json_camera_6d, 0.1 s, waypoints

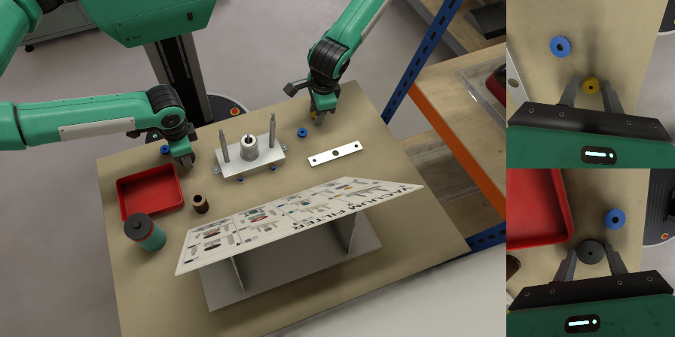R -181 -34 843, 2 46 89, -35 -83 44, 49. L 178 -152 889, 4 46 89, -17 -87 46, 40. Base. Camera 745, -3 -45 -89
{"right": {"position": [-0.181, -0.034, 0.843], "rotation": [-0.937, 0.320, -0.143, -0.350, -0.829, 0.436], "gripper": 0.049}, "left": {"position": [0.178, -0.152, 0.889], "rotation": [-0.985, 0.167, -0.047, -0.170, -0.872, 0.459], "gripper": 0.040}, "base": [0.000, 0.000, 0.000]}

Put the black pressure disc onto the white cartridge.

{"right": {"position": [-0.181, -0.034, 0.842], "rotation": [-0.936, 0.321, -0.143, -0.350, -0.828, 0.437], "gripper": 0.009}, "left": {"position": [0.178, -0.152, 0.889], "rotation": [-0.985, 0.167, -0.047, -0.170, -0.872, 0.459], "gripper": 0.040}, "base": [0.000, 0.000, 0.000]}
